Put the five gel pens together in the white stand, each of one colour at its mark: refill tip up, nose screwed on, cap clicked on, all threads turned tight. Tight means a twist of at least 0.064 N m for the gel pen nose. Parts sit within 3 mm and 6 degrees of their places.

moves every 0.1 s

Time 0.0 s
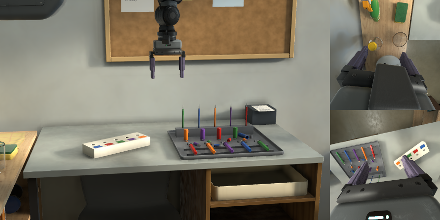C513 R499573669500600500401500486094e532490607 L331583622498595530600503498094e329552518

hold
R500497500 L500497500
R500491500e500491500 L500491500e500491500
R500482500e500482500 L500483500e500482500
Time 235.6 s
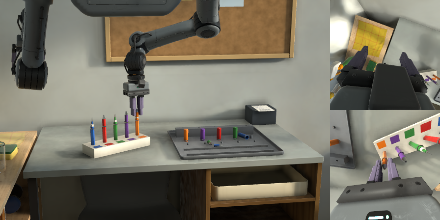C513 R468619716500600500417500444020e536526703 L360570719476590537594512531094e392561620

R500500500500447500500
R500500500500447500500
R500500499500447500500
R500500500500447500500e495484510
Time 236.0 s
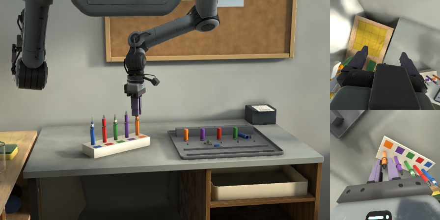C513 R468618716500600500483500401020e535521707 L360570719476590537594512531094e392561620

R500500500500447500500
R500500501500447500500
R500500500500447500500
R500500500500447500500e492483508
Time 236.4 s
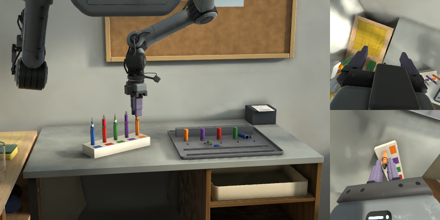C513 R468619716500600500551500414020e533514710 L360570719476590537594512531094e392561620

R500500500500447500500
R500500500500447500500
R500500500500447500500
R500500500500447500500e489482507
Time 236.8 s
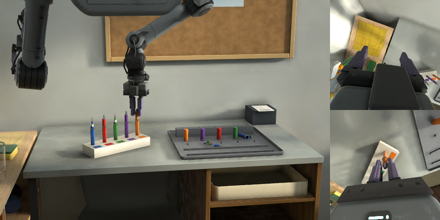C513 R468619716500600500599500488020e529507713 L360570719476590537594512531094e392561619

R500500500500447500500
R500500500500447500500
R501500500500447500500e496493502
R500500500500447500500e501500500
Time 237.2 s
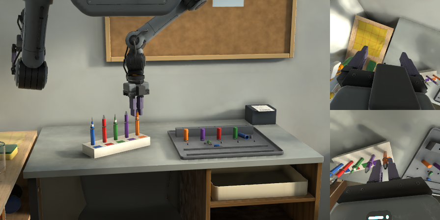C513 R468619716500600500583500555020e524501715 L360570719476590537594512531094e392561620

R501501500500447500500e499497501
R500500500500447500500e498497501
R500500501500447500500e501500500
R500500500500447500500e502502499
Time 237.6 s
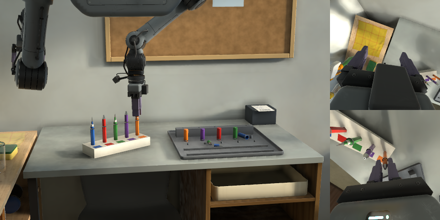C513 R468619716500600500508500600020e524500716 L360570719476590537594512531094e392561620

R500500500500449500500e500499500
R500500500500459500500e501501500
R500500500500472500500
R500500500500486500500
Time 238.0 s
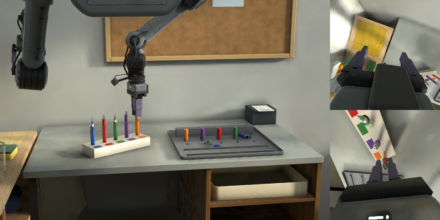C513 R468619716500600500456500590020e524500716 L360570719476590537594512531094e392561620

R499500501500495500500
hold
R500500499500500500480
hold
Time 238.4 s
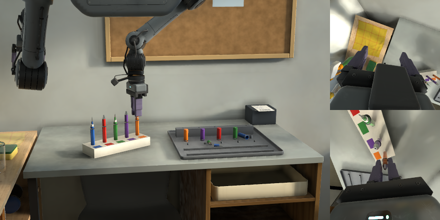C513 R468619716500600500454500589020e524500716 L360570719476590537594512531094e392561620

hold
hold
hold
hold
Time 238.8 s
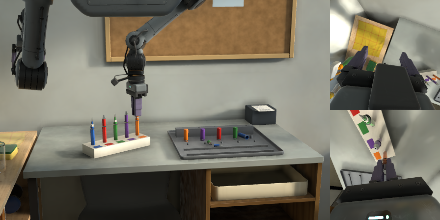C513 R468619716500600500454500589012e524500716 L360570719476590537594512531094e392561620

hold
hold
R500500500500523500504
R500500500500546500500
R501501500500554500500
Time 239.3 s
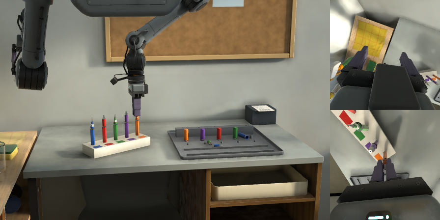C513 R468619716500600500476500597012e526503715 L360570719476590537594512531094e392561620

R501501500500554500500
R501501500500554500500
R500501500500554500500
R500501500500554500500
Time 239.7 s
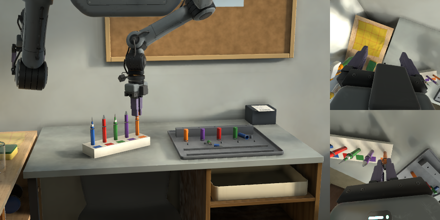C513 R468619716500600500555500584013e531511712 L360570719476590537594512531094e392561620

R500500500500554500500
R500500500500554500500
R500501499499554500500
R500501499499554500500
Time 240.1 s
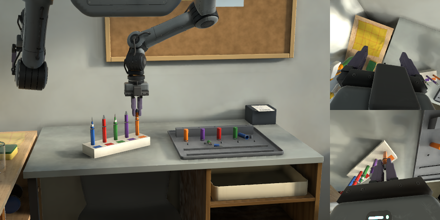C513 R468619716500600500600500506013e534518708 L360570719476590537594512531094e392561620

R500501499500554500500
R500500499500554500500
R500500500500554500500
R500500500499554500500
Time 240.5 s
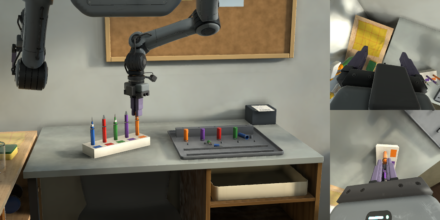C513 R468619716500600500573500431013e536525704 L360570719476590537594512531094e392561620

R499500500499554500500
R499501499500554500500e500506495
R499501499500554500500e500501498
R500500500500554501500e501499501
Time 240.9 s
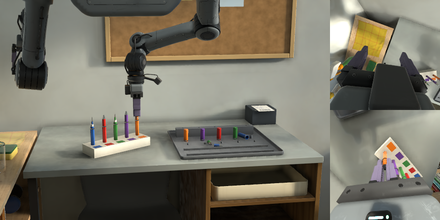C513 R468619716500600500499500400013e536528701 L360570719476590537594512531094e392561620

R500500500500554501500e501500500
R499500500500554500500e500500500
R499500500500554500500e499499501
R499500500500554500500e500501499
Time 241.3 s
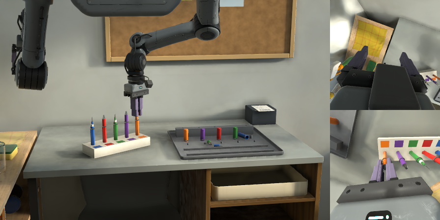C513 R468619716500600500434501425013e536528701 L360570719476590537594512531094e392561620

R500500500500552501500
R500500500500542501500
R500500500500529500510
R500500501500515500507
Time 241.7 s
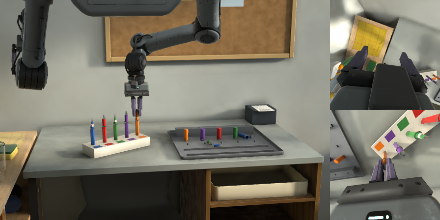C513 R468619716500600500401500489013e537531699 L360570719476590537594512531094e392561620

hold
hold
hold
hold
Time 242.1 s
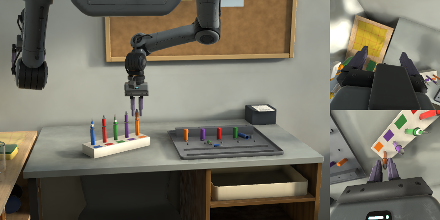C513 R468619716500600500400500493020e537531698 L360570719476590537594512531094e392561620

hold
hold
R499500500500478500500e500493506
R499500500500455500500
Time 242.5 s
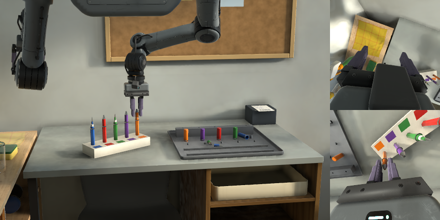C513 R468619716500600500404500470020e537530700 L360570719476590537594512531094e392561620

R500500500500448500500
R501500499500447500500
R500500500500447500500e498485511
R500500500500447500500
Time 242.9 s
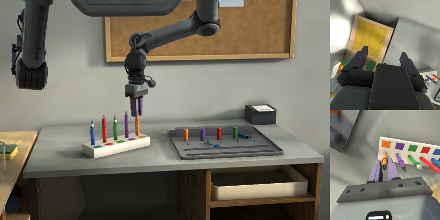C513 R468619716500600500455500411020e536525704 L360570719476590537594512531094e392561620

R500500500500447500500
R500500500500447500500
R500500500500447500500
R500500500500447500500e493483510
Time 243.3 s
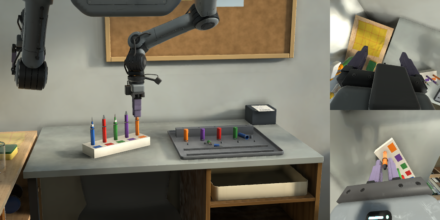C513 R468619716500600500533500406020e535519708 L360570719476590537594512531094e392561620

R500500500500447500500
R500500500500447500500
R500500499500448500500
R500500500500447500500
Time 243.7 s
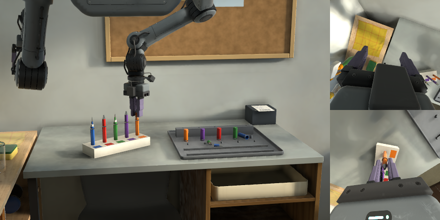C513 R468619716500600500591500458020e531512711 L360570719476590537594512531094e392561620

R500500501500447500500e490482508
R499500500500447500500
R500499500500447500500
R500500500500447501500
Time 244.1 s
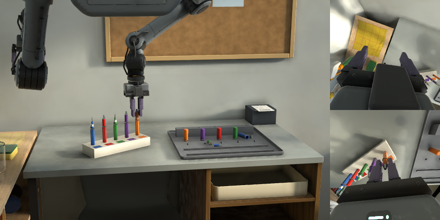C513 R468619716500600500596500528020e527505714 L360570719476590537594512531094e392561620

R500500500500448501500
R500500500500448500500e495492502
R500500500500447500500e499499500
R501500500500447500500e500500500
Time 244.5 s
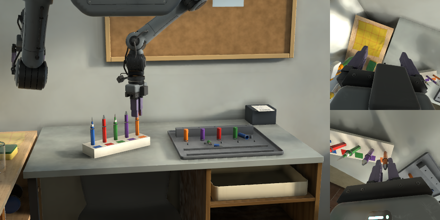C513 R468620716500600500538500593020e524501715 L360570719476590537594512531094e392561620

R500500500501447500500e500499500
R499500500501449500500e500500500
R500500500500459500500e500500500
R500500500499472500500e503503499
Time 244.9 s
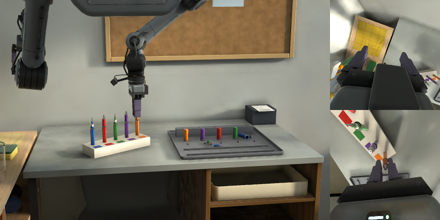C513 R468620716500600500472500596020e524501715 L360570719476590537594512531094e392561620

R500500501500486500500
R500500500500496500500
hold
R500500500500500500480
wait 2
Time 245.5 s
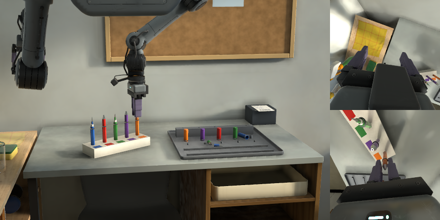C513 R468620716500600500464500593020e525502715 L360570719476590537594512531094e392561620

hold
hold
hold
hold
hold
